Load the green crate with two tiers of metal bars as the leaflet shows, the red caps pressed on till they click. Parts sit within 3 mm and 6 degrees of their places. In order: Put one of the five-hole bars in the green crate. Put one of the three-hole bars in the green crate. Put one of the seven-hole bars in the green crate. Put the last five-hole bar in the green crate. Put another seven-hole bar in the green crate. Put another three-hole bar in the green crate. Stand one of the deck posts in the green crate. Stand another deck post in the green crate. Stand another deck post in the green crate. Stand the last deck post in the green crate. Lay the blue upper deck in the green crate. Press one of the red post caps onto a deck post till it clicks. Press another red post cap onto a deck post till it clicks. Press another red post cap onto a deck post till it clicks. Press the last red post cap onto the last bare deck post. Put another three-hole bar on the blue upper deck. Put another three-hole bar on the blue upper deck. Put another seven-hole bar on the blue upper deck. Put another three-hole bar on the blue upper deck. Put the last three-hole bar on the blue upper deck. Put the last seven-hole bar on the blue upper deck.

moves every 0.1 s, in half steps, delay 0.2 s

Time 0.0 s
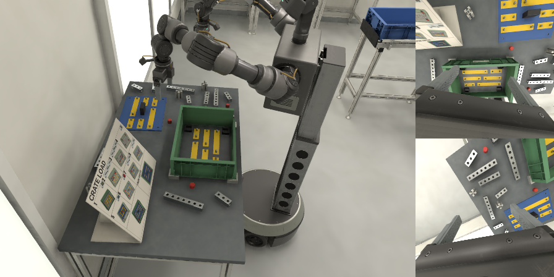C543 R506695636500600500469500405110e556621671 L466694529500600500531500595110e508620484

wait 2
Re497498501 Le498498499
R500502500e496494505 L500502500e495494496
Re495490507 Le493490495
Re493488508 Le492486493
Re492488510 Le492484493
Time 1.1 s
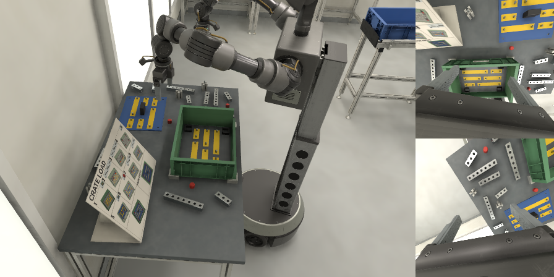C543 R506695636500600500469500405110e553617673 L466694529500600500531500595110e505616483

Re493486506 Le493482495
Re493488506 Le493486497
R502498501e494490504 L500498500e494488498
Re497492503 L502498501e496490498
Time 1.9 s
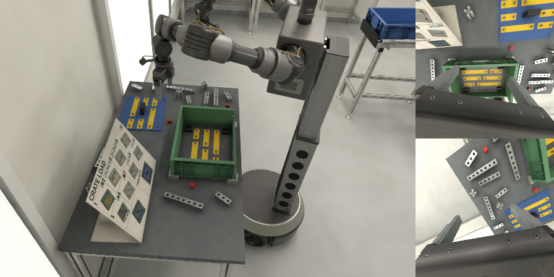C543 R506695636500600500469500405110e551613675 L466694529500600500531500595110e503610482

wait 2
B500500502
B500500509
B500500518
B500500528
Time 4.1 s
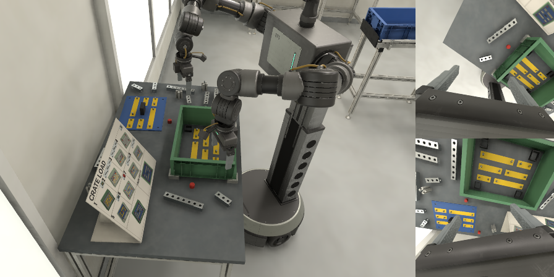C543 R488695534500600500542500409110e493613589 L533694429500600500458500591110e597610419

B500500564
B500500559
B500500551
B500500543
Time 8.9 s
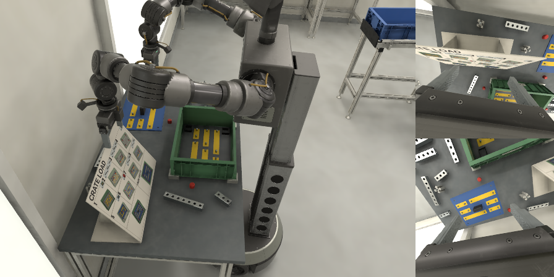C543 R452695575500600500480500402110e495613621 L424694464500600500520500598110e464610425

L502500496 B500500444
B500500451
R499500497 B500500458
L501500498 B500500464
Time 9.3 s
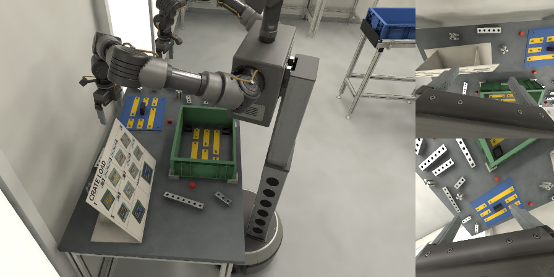C543 R465695597500600500463500407110e514613634 L418694493500600500537500593110e450610445

B500500472
L500500496 B500500480
B500500489
R500498496 L500500496
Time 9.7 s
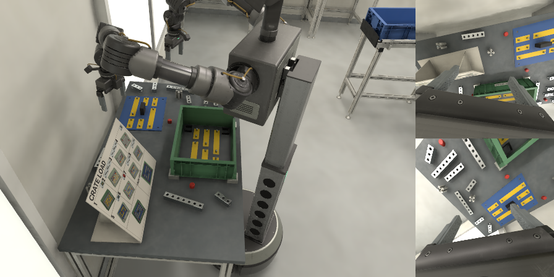C543 R473695607500600500454500411110e525613639 L416694509500600500546500589110e444610457

hold
hold
hold
hold
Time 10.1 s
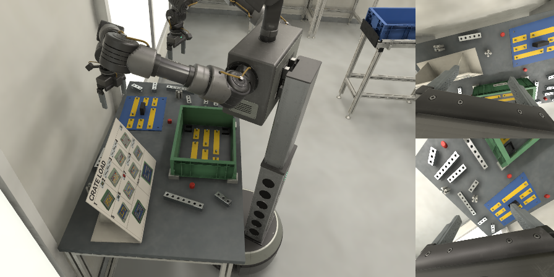C543 R474695608500600500452500412110e525613639 L416694510500600500548500588110e444610457

R505504504500496500460 L499502502500502500460
R511508509500492500460e510492506 L495506502500506500460e501494507
R522514515500484500460e518486514 L488510504500512500460
R530518523500478500460e525492523 L483512504500516500460
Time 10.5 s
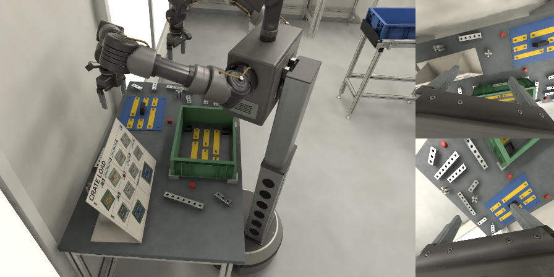C543 R475695609500600500454500411099e526612640 L416694510500600500548500588109e444610458

R540526534500470500464 L479518504500520500466
R546534540500464500500 L476522505500524500500
R550536542500462500500 L472524504499528502500
R552536543500460500500 L471526503499530502500
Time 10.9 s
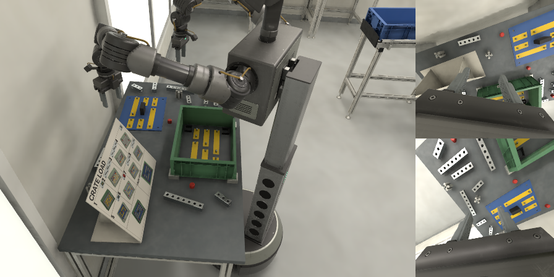C543 R482700614500600500471500404042e532613646 L412697511500600500559500581053e443612461

R552536543500460500500 L472524499500530500500
R552536541500460500500 L474524496500532500500
R552536541500460500500e543514537 L474524494502532501500
R552536541500460500500e543512533 L475524492500532500500
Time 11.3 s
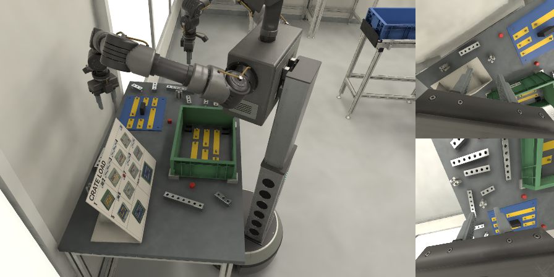C543 R493708623500600500500500400041e541617655 L406703511500600500575500566053e442615465

R551534540500460500500e546524536 L476524490500532500500
R552536543500460500500e548532537 L477524486499532502500e493524501
R552536543501462498500 L480524485501530503500e492526493
R552536541501462498500 L481528484500530500500e494526493
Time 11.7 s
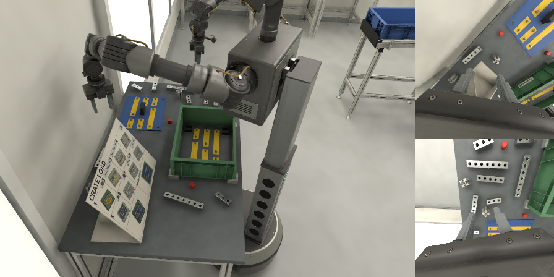C543 R503715631500600500529500404041e551622663 L400708509501600500589500546053e441618467

R551536540500460500500 L482530480500530500500e493526495
R550536542500460500500 L485532479500530500500e493530491
R552536543500460500500 L487536479499528502500e494530489
R552536541500460500500 L489544480500526500500e494536489
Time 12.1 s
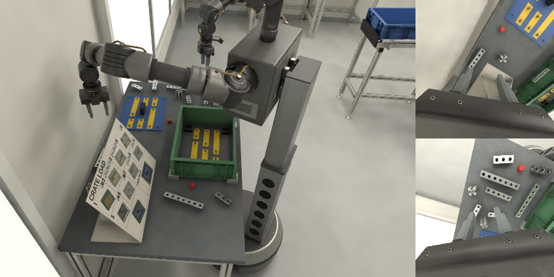C543 R514723640500600500555500417041e562626669 L397714506500600500597500525053e439624466

R552536541500460500500e560534522 L492554482500522500500e493542491
R551536540500460500500e561538520 L494566483500518500500e492552493
R552536543500460500500e565542520 L493578484500514500500e494562498
R550534542500460500500e563538515 L495584487499512502500
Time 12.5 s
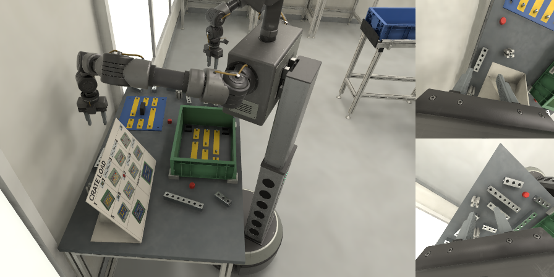C543 R525731649500600500577500437041e574633673 L394724502500600500600500507053e438633464

R552536543502462501500 L496590488499512502500
R551536540502462501500 L496588488502512501500
R552536541500460500500e562534506 L498584488502510501500
R549534539500460500500 L497574490502508501500e501560507
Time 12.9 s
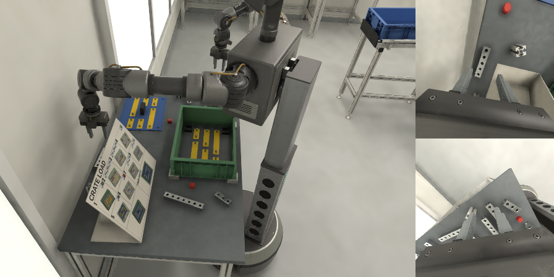C543 R536739658500600500592500461041e587640676 L393742499500600499600500497053e437646466

R544530535500466500500 L499562493500508500500
R534524529500474500500 L499550493499506502500
R524516521500482500500 L498538495499504502500
R515510511502488501500 L500524496
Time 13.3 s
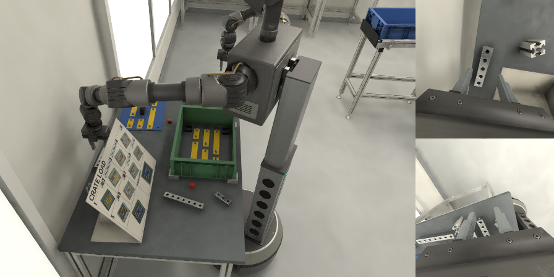C543 R546746665500600499599500487041e597645676 L393757497501600500600499491053e437657468

R507504503 L501510498500502500500
hold
R500500500500500500500 L500500500
hold
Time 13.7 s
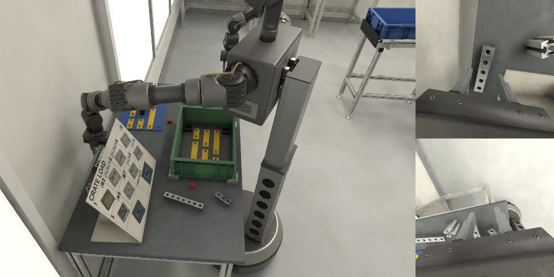C543 R549748667500600500600500494041e599645676 L393762496500600500599500489053e438659469

L500502500
L501508498
L501516498
L502530496
L502538496
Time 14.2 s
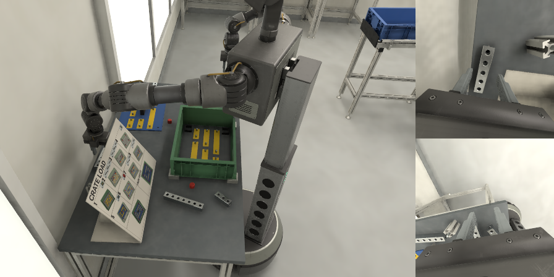C543 R549748667500600500600500494041e599645676 L393763496500600500599500489053e438660469

L502534496500498500500
L501524498
hold
hold
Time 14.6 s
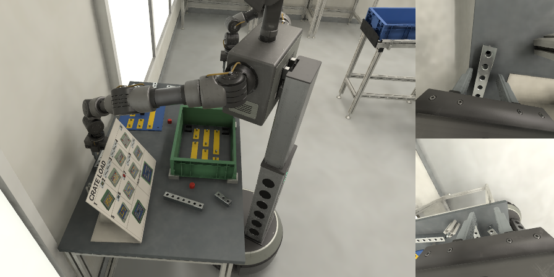C543 R549748667500600500600500494041e599645676 L393770496500600500599500490053e439666471

hold
L500500500500500500460
L500500500500500500460
L500500500500500500460
L500500500500500500460
